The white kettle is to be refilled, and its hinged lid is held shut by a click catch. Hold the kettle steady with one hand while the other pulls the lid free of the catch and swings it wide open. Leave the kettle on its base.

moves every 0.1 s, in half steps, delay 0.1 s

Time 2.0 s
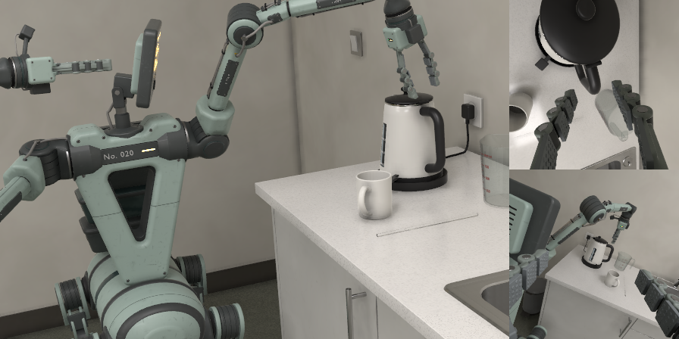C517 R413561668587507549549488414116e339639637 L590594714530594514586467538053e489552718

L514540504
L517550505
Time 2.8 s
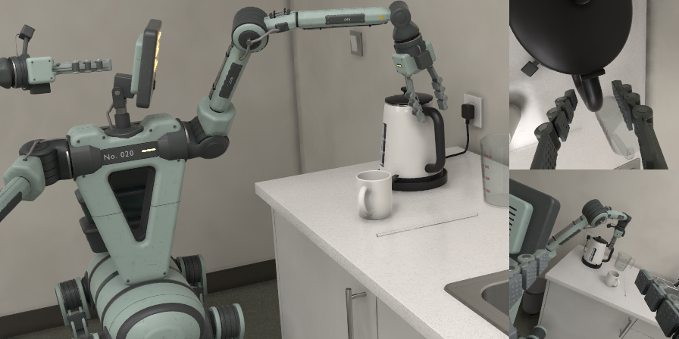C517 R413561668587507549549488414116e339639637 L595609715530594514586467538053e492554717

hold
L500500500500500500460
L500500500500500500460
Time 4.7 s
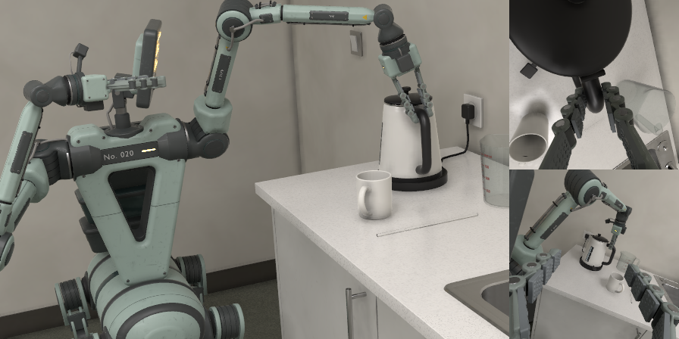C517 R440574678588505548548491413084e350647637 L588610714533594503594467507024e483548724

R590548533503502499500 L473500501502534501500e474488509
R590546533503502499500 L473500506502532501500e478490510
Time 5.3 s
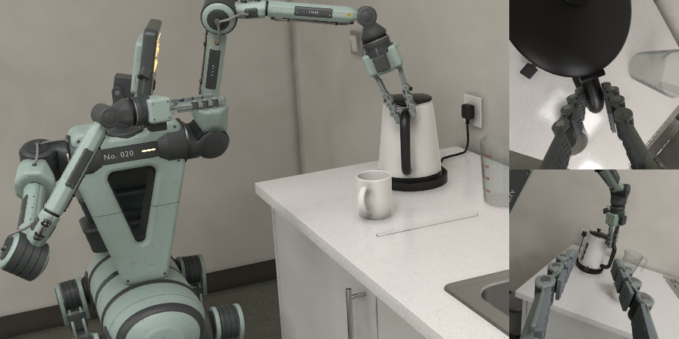C517 R470590690589504546546494412053e367654639 L578610715532594490590467471024e475544728

R590548533503502499500 L476498516502532501500e486494511
R592548534503504499500 L476498516502532501500e489496510
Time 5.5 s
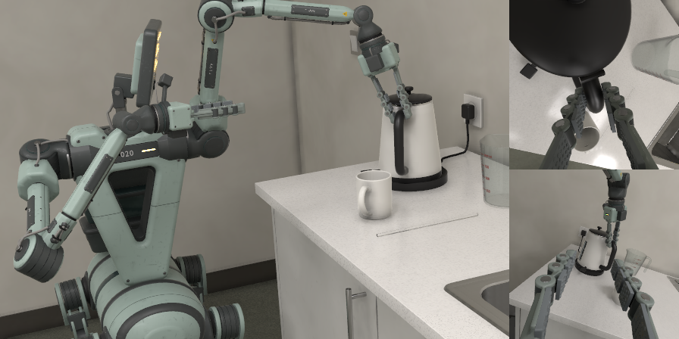C517 R480595694589503546546494412053e374656641 L576610716530594486585467460024e473543729

R592548534502504501500 L478498516502532501500e492496509
R590548533504502502500 L478498516502534501500e495496511
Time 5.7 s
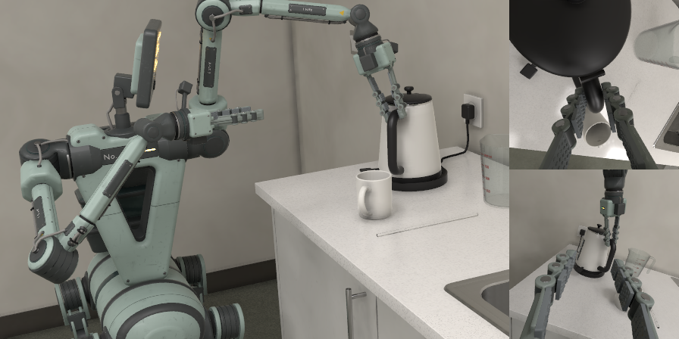C517 R490600697589502545545495411053e380658644 L573610718528594482579467449024e471542731

R590548533504502500500 L479498519502534501500e497496512
R590548533 L480498520500532500500e500498509
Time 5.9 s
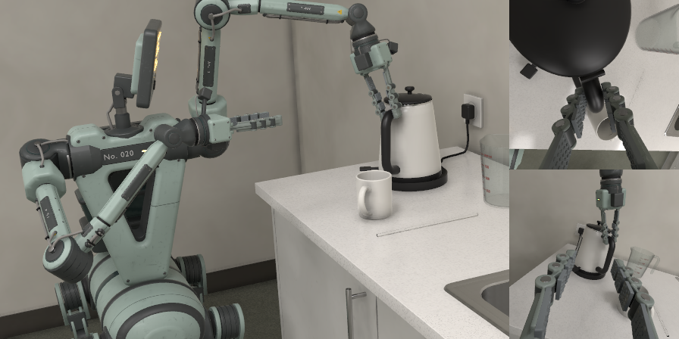C517 R501606701589502545545497411053e387660647 L570610720525594479572467439024e470541733

R591548531503504499500 L482498521500532500500e503498508
R591548531 L484498521502532501500e507498509
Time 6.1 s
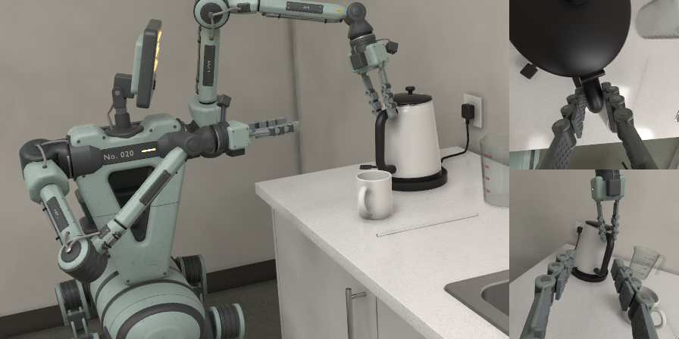C517 R511611705589501545545497411053e394662651 L568610722523594476563467430024e470541734

R590548533502502501500 L485498524502532501500e509498510
R589546532504504502500 L485498524500532500500e509500508
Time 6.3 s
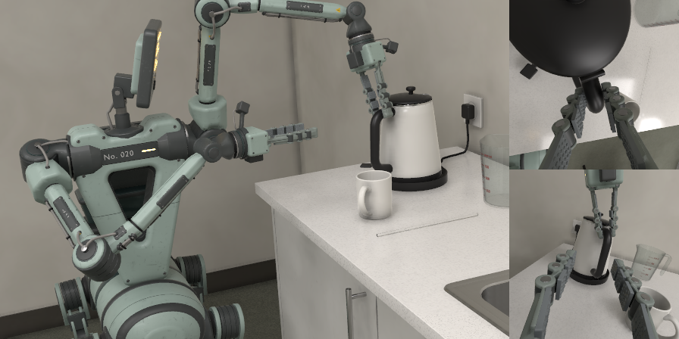C517 R521616709590501544544498410053e400664656 L566610724519594473554467423024e471541735

R572536525e542494529 L489498519500526500500e509500504
R549526517e525480509 L494498513500518500500e510500502
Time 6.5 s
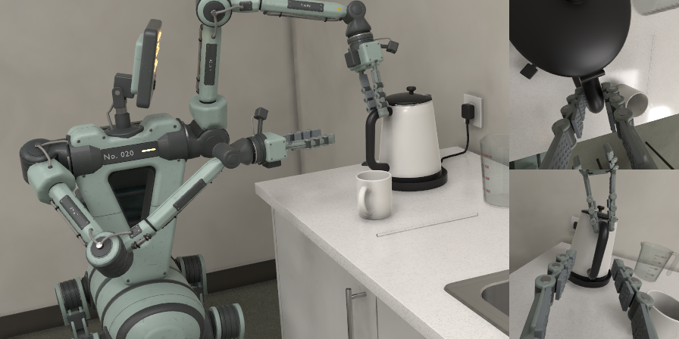C517 R531621713590501543543500410053e407665661 L565610727516594471544467416024e471541736

R525516507e511484500 L498498506500510500500
R508506501e503496499
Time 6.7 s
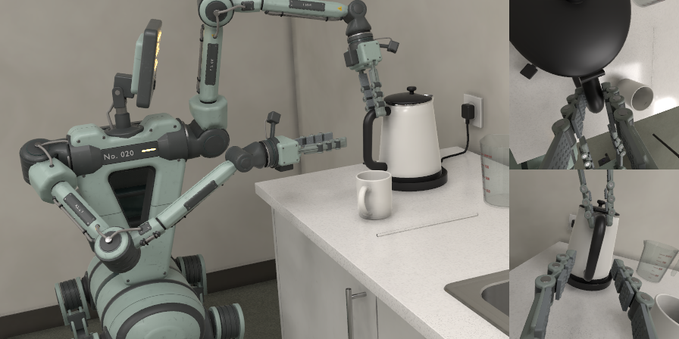C517 R536624715590500543543500410053e410662662 L564610728513594470538467414024e472541737

hold
hold
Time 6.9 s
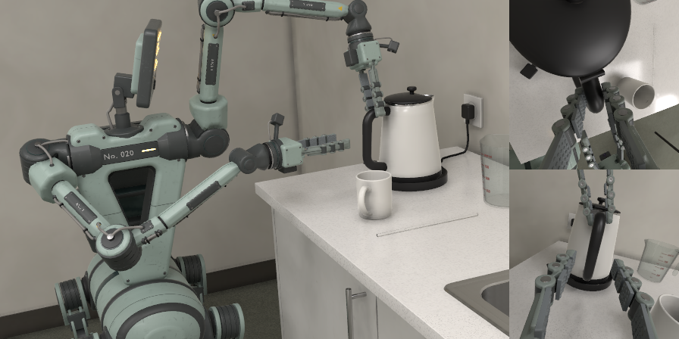C517 R538625715590500543543500410053e410662662 L564610729513594470537467413024e472541737

hold
hold
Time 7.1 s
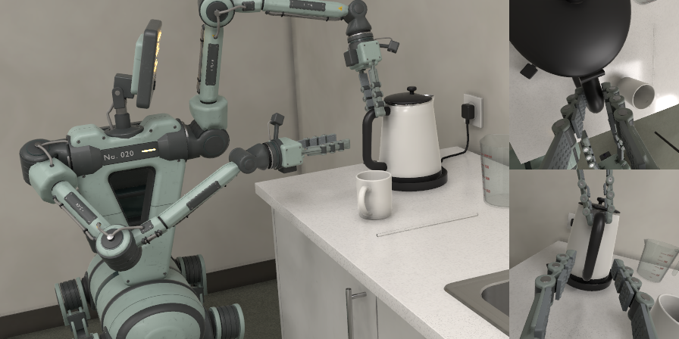C517 R538625715590501543543500410053e410662662 L564610729513594470537467413024e472541737

hold
L498496499
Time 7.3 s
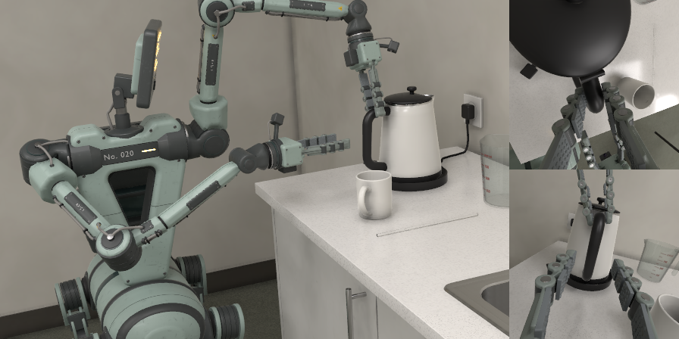C517 R538625715591501543543500409053e410662662 L564610729513594470537467413024e472541737

hold
hold
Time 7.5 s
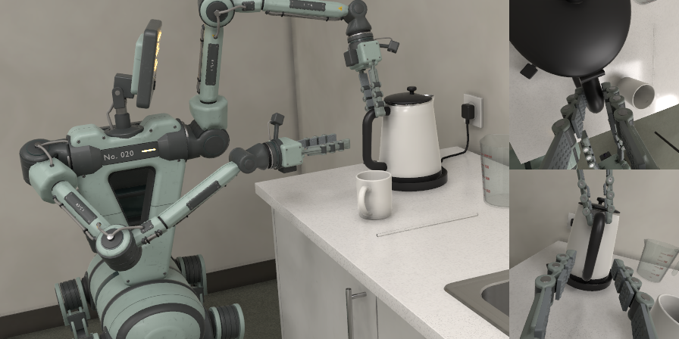C517 R538625715591501542542500409053e410662662 L564610729513594470537467413024e472541737

R517500507501500498500 L494496498501500498500
R534500517e525474509 L491498496503500497500e486502477
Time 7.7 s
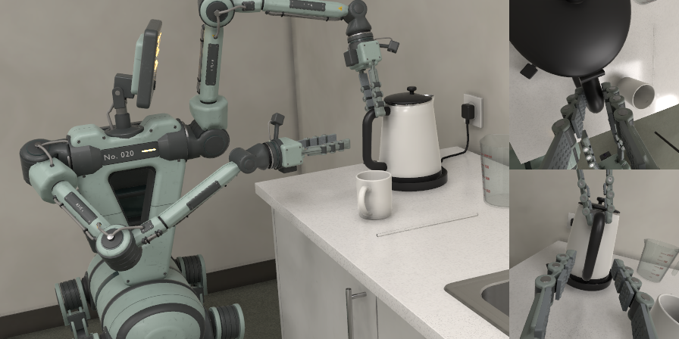C517 R538625715591501542542500409053e410662662 L564610729513594470537467413024e472541737

R541500520e529458504 L489498495505500493500e479504467
R540500518e529462508 L485498494503502493500e475506467
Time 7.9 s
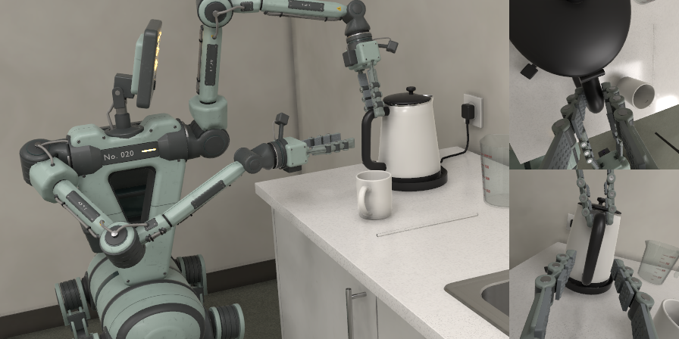C517 R542625717590500543543500410053e413659663 L563610728514594470537467413024e471541735

R534502517e524448500 L485500494503502493500e476506470
R529500515e516416483 L487500494502500494500e479506473
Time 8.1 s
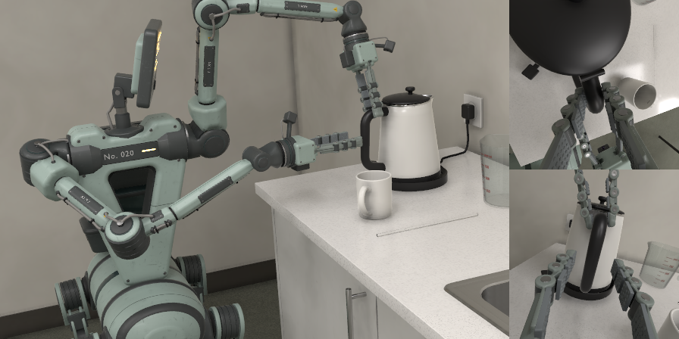C517 R546625719590500543543500410053e416655664 L562610728517594472535468412024e468542731

R521500507e510406478 L491498496e486506477
R512500503e505420485 L493498497501500498500e494506480
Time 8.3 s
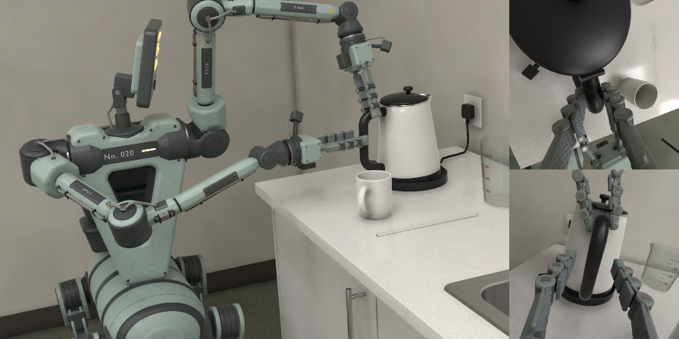C517 R550625721590500543543500410053e418646662 L561610727519594473534468412024e466542728

hold
hold
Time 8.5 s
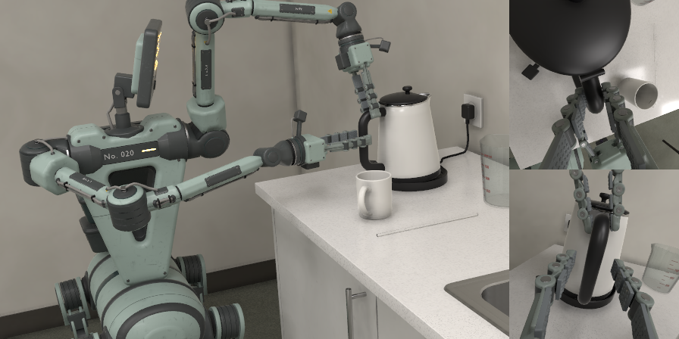C517 R551625722590500543543500410053e419636661 L561610727520594474534468412024e466543726

hold
R499498502500500500460
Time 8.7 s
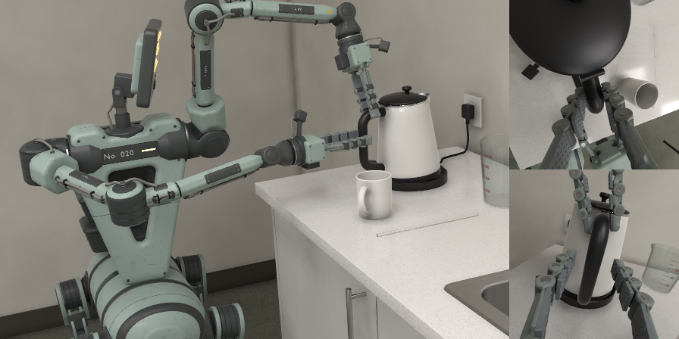C517 R551625721591500543543500409053e419636661 L561610727520594474534468411024e465543725

R499498502500500500460
R500500500500500500460
